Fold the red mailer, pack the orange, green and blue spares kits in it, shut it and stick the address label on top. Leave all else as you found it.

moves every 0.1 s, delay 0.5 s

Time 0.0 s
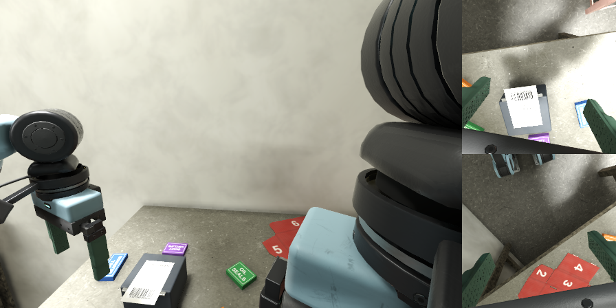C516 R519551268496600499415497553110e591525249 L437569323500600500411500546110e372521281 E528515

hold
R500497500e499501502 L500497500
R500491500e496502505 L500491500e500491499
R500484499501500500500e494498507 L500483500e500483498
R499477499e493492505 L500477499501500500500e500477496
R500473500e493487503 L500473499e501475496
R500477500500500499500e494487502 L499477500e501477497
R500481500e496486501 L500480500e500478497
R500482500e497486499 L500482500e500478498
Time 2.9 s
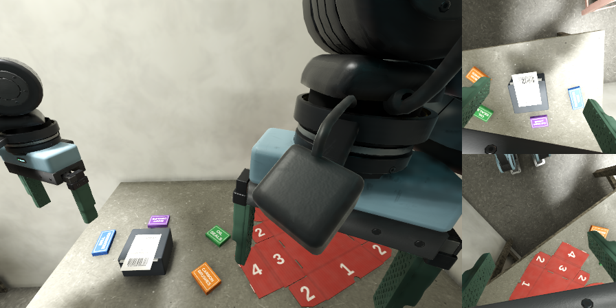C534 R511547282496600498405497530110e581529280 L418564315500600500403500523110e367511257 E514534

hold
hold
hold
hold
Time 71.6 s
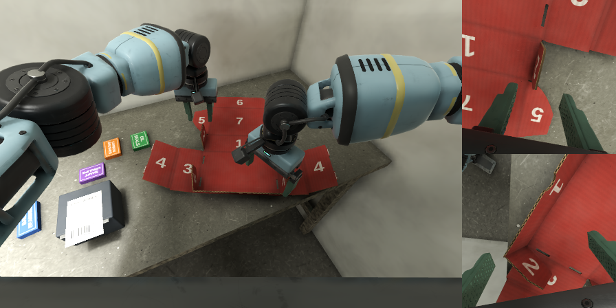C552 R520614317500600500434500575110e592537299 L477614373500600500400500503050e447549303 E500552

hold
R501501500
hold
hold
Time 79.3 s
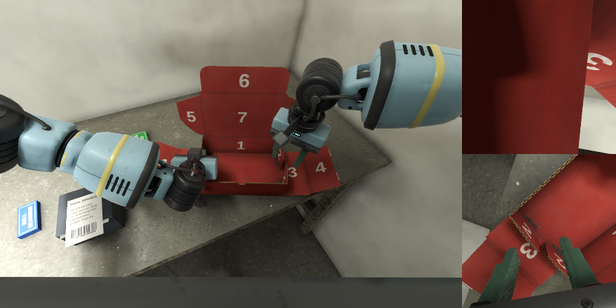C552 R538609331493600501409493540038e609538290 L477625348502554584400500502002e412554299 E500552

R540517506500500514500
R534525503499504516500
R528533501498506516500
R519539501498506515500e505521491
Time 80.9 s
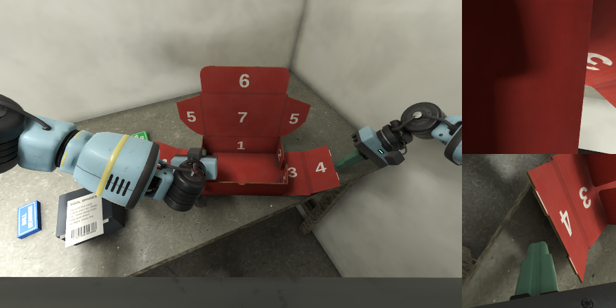C552 R578630338445584501419447526000e631556268 L477625348502554584400500502002e412554299 E500552

R475473501
R470466501e499485506
R469469500501499500500e498485507
R469473500504496500500e496489508
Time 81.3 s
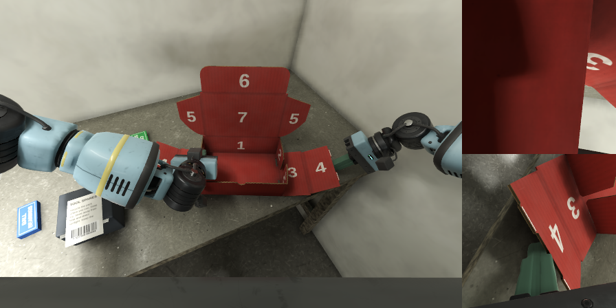C552 R568632337432573501430435528000e629562269 L477625348502554584400500502002e412554299 E500552

R469479501507493500512e494493510
R474487501508492500500
R480495501508492500519
R483498501507492500500
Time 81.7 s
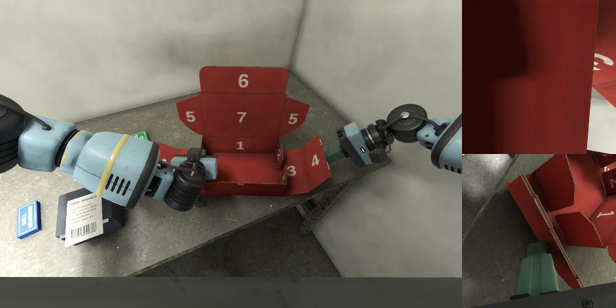C552 R556619337429571502432432527000e629557271 L477626348502554584400500502002e412554299 E500552

R484500501507493500519
R484504501504496500500
R485508501501499500522
R486510501
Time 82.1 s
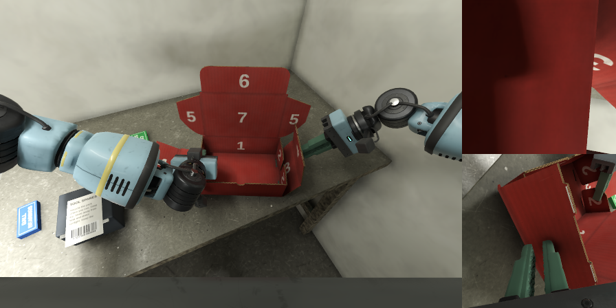C552 R545613337430571502430430513019e626555274 L477625348502554584400500502002e412554299 E500552

R488510501
R492512501500500495500
R496513501500500490500
R497513501499500489500
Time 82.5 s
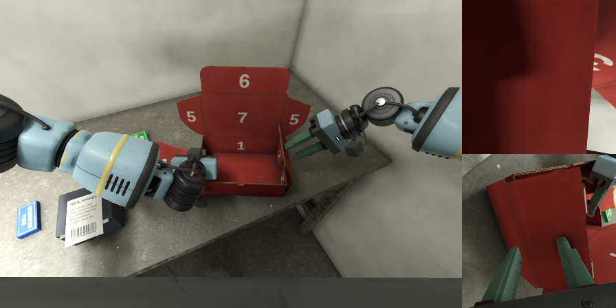C552 R538613338429571502429429502050e623556278 L477625348502554584400500502002e412554299 E500552

R498514500499500488497e488489512
R499515500499500486500e486487514
R499515500499500485496e484488515
R499515500499500485500e482490515
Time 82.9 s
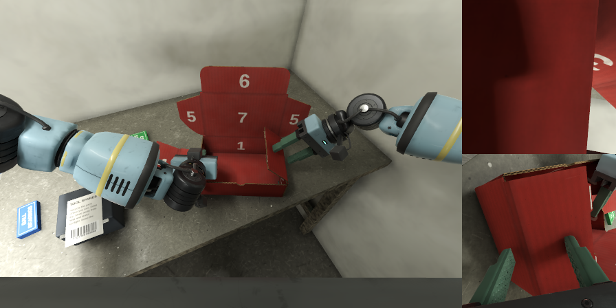C552 R533617338433574502426433502060e620556281 L477625348502554584400500502002e412554299 E500552

R499513500500499485495
R500512500503500485500
R501512500507501485495
R501511499510501486500
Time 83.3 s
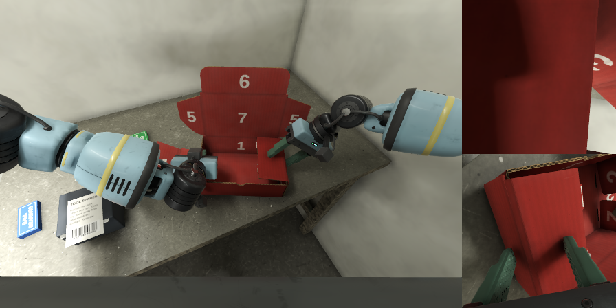C552 R532623338448585501415448502054e614552287 L477625348502554584400500502002e412554299 E500552

R502510500510501486496
R502508500510502487500
R502507501511503488495
R503506501512503488500
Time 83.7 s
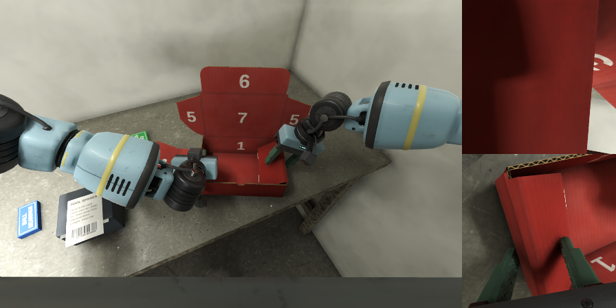C552 R532628338468595505405468501045e607547292 L477626348502554584400500502002e412554299 E500552

R504506501512503489482
R506503501514502493500e494498503
R507500501516500497490
R507500500511500498490
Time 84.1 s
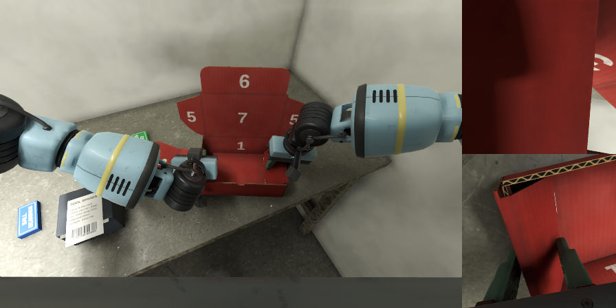C552 R533632338490597523401489500036e601544295 L477626348502554584400500502002e412554299 E500552

R507500500503500499490
R504500501500499499492
R502501501500500498493
R501500501500500499495
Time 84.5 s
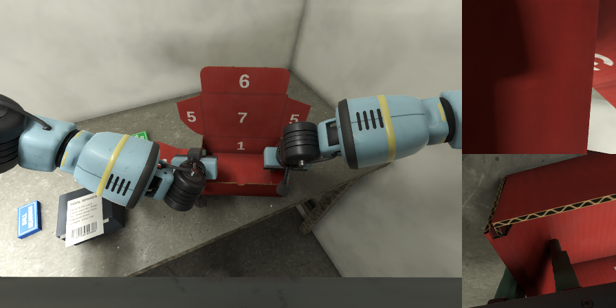C552 R535632338500590544400499502020e600543296 L477625348502554584400500502002e412554299 E500552

R501500501500499500495
hold
hold
R500500501 L502505501500500500513
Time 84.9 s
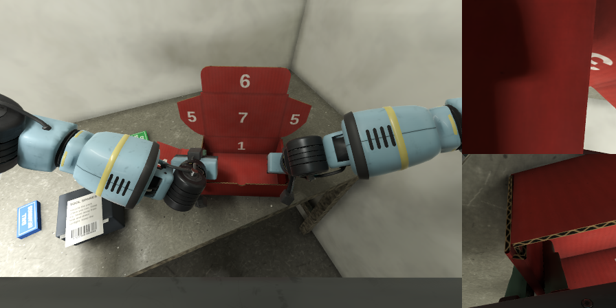C552 R536632337500588547400499502010e600543295 L477625348502554584400500503002e412554299 E500552

L506504501500500500520
L510503500
L509500500500500501500
L502486498492499501500e499482501
L494470495484498501500e488462499
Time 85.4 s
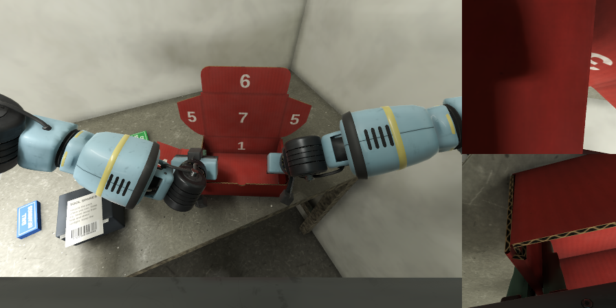C552 R536632338502588547400500502009e600543295 L477625348502554584400501503008e412554299 E500552

L486465493478499501500e480455494
L481472491473500501493
L475478493472501499500
L468485494472501496491
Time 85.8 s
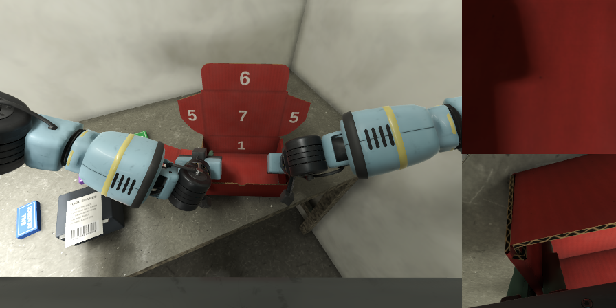C552 R536632337501588547400500502009e600543295 L480625347502557582400500503022e414551300 E500552

L462490495472502493500
L460494496473503490491
L459500496473503489500
L460505496475503489500
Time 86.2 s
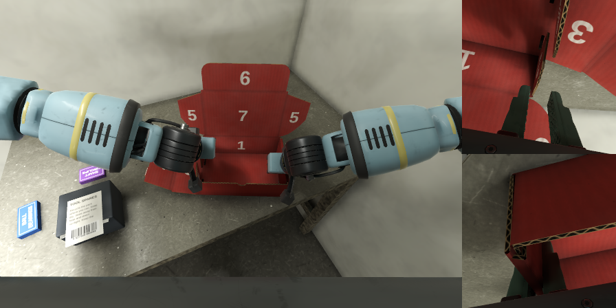C552 R536632338501588547400500502009e600543295 L474611344502582558400500502015e403534296 E500552

L462511497483502487500
L464517498492501485500
L469526498498501484500
L476533499499501484500e484526484
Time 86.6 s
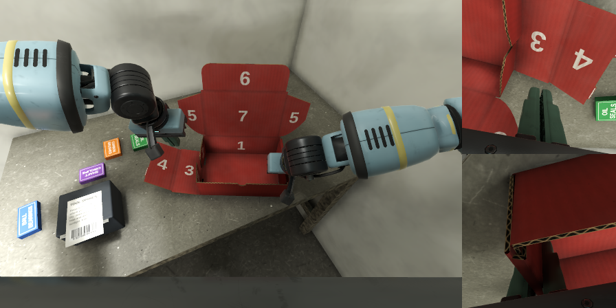C552 R536632338501588547400500502009e601543295 L456607341517597515401517503000e389534287 E500552

L484539499499500486500e492526490
L491538500500500488500e498527495
L496524500500500493500
L499508500
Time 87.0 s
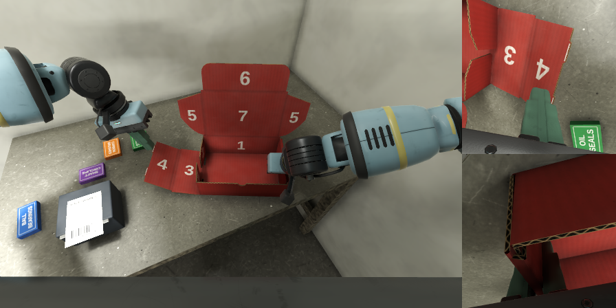C552 R536632338501588547400500502009e600543295 L441613340536593499407536501000e378545279 E500552

hold
hold
L517506499500500493500
L532511498500500487500
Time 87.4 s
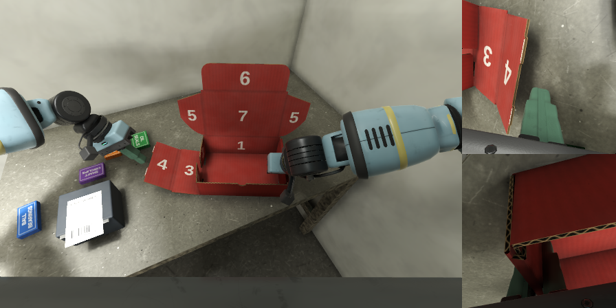C552 R536632338501588547400500502009e601543295 L435629340554584499416554501000e376555276 E500552

L533508498500500486500
L529498499500500488500
L525484499
L523472500500500498500e501486505
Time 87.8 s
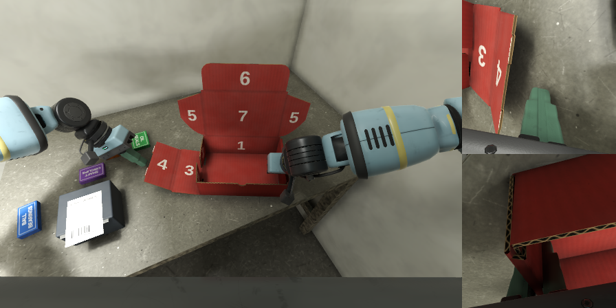C552 R536632338501588547400500502009e600543295 L436629341556583499417556501000e377557276 E500552

L524466500e502481507
L526468499e504483508
L529472499
L532478499500500500524
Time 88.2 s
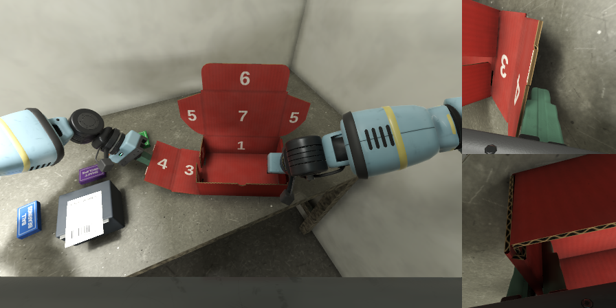C552 R536632338501588547400500502009e601543295 L449630340570571499429570501000e379562277 E500552

L534486500
L533494500500500499540
L525502499500500499530
L518507499500500500534e511500508
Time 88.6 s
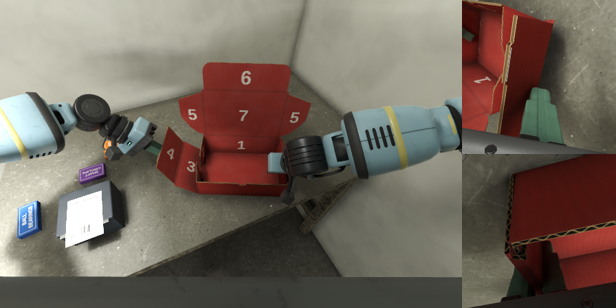C552 R536632338500588547400499502009e601543295 L460616340570571499429570501000e381555281 E500552

L514510499
L513509500
L509511500500500505500
L505511500501500509500
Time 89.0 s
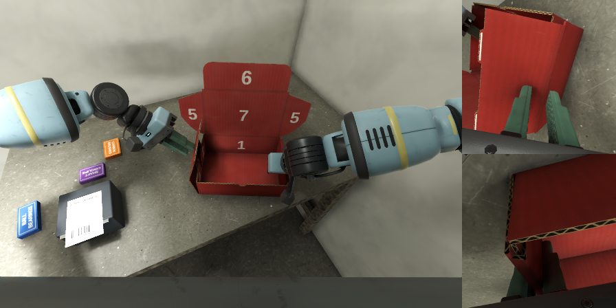C552 R536632338500588547400499502009e601543295 L475611340571571499429571501033e387554286 E500552

L503512500501500511500
L502513500500500512497
L501514500500500514500
L501514500501500515495
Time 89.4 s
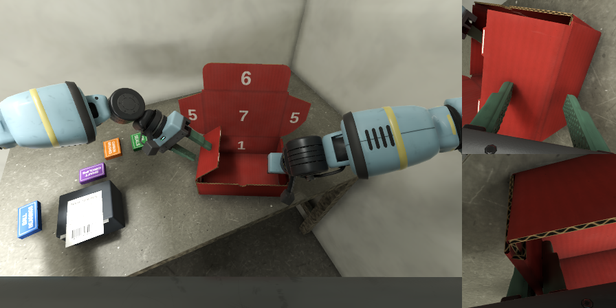C552 R537632338501588547400500502009e601543295 L480615340570572499428570501060e391554289 E500552

L501513500501500515500e524484513
L501512500501500515494e525484512
L500512500505500515500e524483510
L500511500509500514494
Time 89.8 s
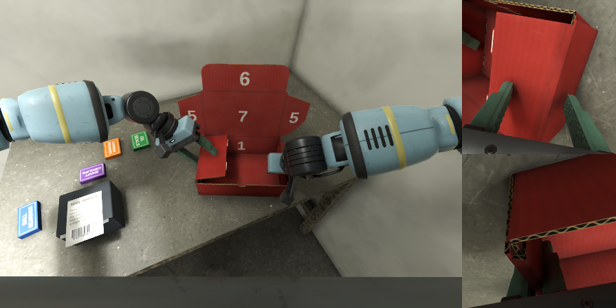C552 R536632338501588547400500502009e600543295 L482620340557582499418557501057e398549293 E500552

L499510500510499513500
L500510499510499513496e521490506
L499509499511499512497e515496504
L500508499512498511496e511502503
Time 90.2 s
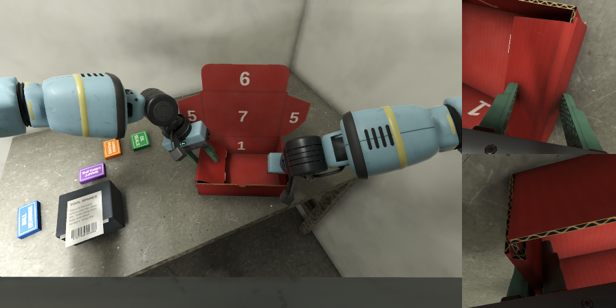C552 R536632338501588547400500502009e600543295 L482625339537593501407537502049e407542298 E500552

L499507500512497510500e510506503
L499505500513497509480e509509503
L496502500515499505500
L497499499516501500490
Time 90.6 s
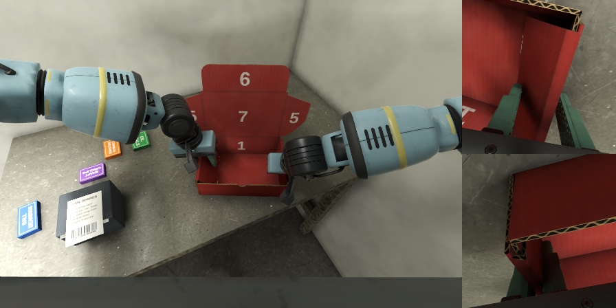C552 R536632338501588547400500502009e600543295 L482629340516597516401516504039e415536300 E500552

L496498500510501500490
L498498500504501500491
L499499500501500500493
L501499499500501500495
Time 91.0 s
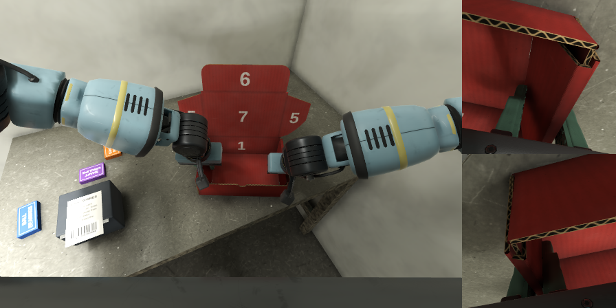C552 R537632338501588547400501502009e601543295 L480631340500593536400500501023e418539301 E500552

L502499499500501500495
hold
hold
R500506500500500500509 L502505499500501500509
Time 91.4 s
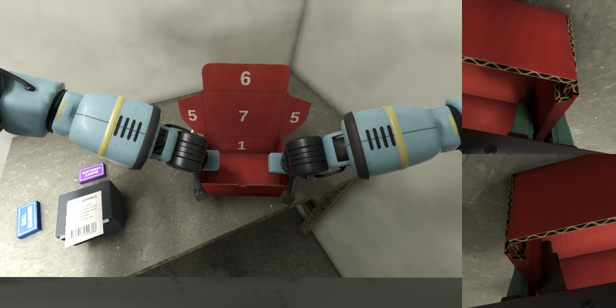C552 R537632338501588547400500502009e601543295 L478631340501588547400500501009e416539300 E500552

R500512499 L502511499
R500516499 L502514499
R500517499499500501500 L502516499
R500515500 L502514500e498516500
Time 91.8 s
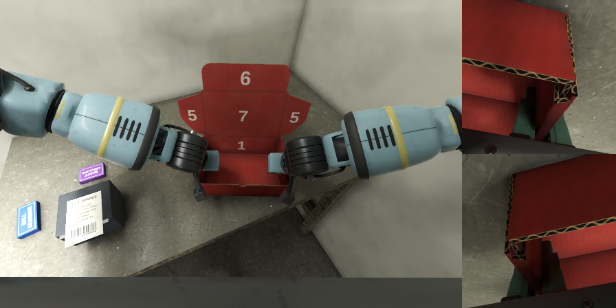C552 R537632337501588547400500502009e601543295 L478631340500588547400500501008e416539300 E500552

R500517500 L502516500e497519499
L502515500
L502514500
R500515501
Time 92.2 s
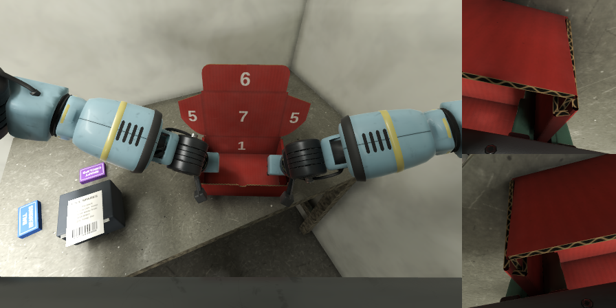C552 R537635338501588547400500502010e600545296 L478633340500588548400500501009e416542301 E500552

hold
R500514501501500501510 L502513501501502500510
R500510501501500501504 L502509501501502500504
R500506501502500500517 L502505501501501500514
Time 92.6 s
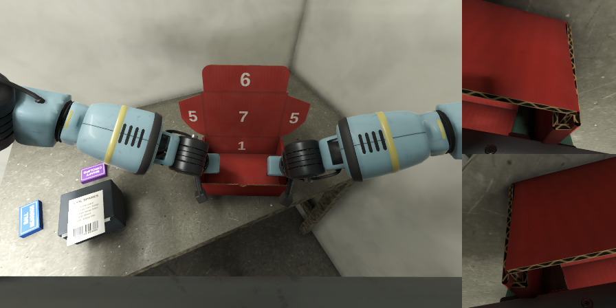C552 R537636338501589546400500502010e600546297 L478635341500588547400500500009e415545302 E500552

R501502502 L501501502
R501497501502500500513 L501495501502500500511
R501486498499500500500 L500478497497500501500
R500474495496500500500 L498460493491500501500
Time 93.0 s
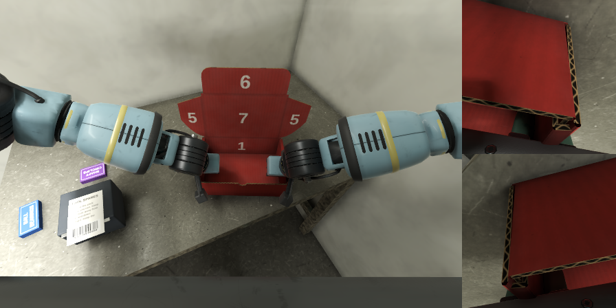C552 R537636338501589545400500502017e600545296 L478635340501589545400500501019e415545301 E500552

R501469493493500500500 L493455490487500501500e490467494
R502471492491500500500 L487460490484498501521e487471492
R504473493490500500500 L479468493486494500500e482479490
R507475493489500500500 L470475496489489499530
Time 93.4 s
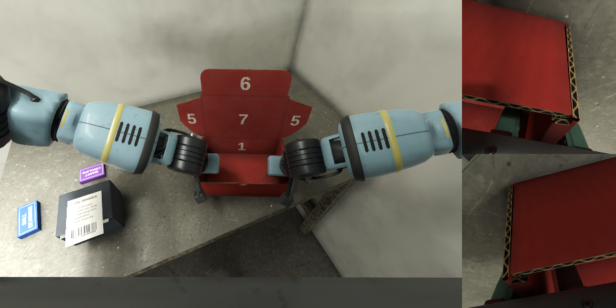C552 R537633336500590544400499502029e601543295 L478630338501590543400500502030e414541300 E500552

R510479492488500500500 L462483499490486499500
R512481491488500500500 L457488503491486499512
R516485491488500500500e511490491 L455494508494491500500e473498485
R519487491489500500500 L455497513498496500500
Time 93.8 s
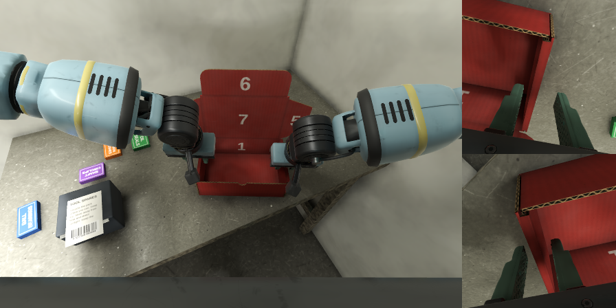C552 R537621334500594534400499502029e604534293 L474614335500597526400500500050e407529297 E500552

R521490489489500501500 L456499518
R521492487489501501503 L456501522
R522494485493505500500 L456502524499500501500
R522495484497509499503 L455503524e490504493
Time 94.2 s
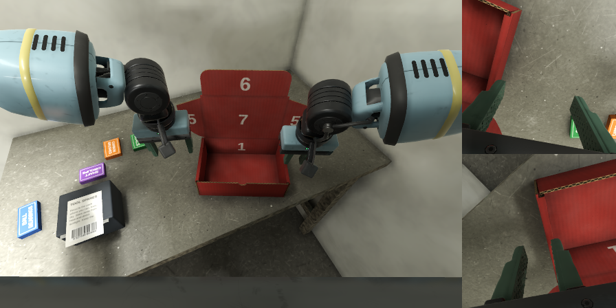C552 R542612330500599517400500502029e608528289 L457607335498599512402500481077e395527290 E500552

R521496482499511500500 L456503523e492503494
R521497480500511500500 L456503522501499501500
R522498479500511500500 L459509518502497501500
R522498480499511500505e519500478 L462517513503493501500
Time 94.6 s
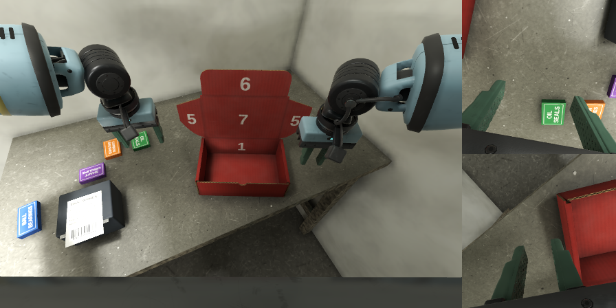C552 R551607325499600501400499504032e616528284 L437606343498599511402501479077e386530285 E500552

R521498480499511500500e519501477 L466526507507486502500
R519498481500511500500e517503476 L471531502509482503500
R512499488 L484522499506488502500
R504499497500502499500 L495507499
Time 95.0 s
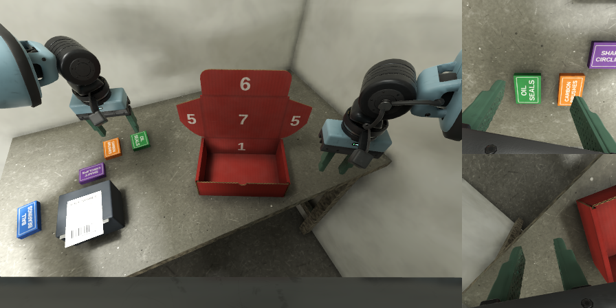C552 R561605317499600500402499520035e625528274 L418607353497599512402500478077e383533282 E500552

hold
hold
L497519507500500501497
L493536513501500501497
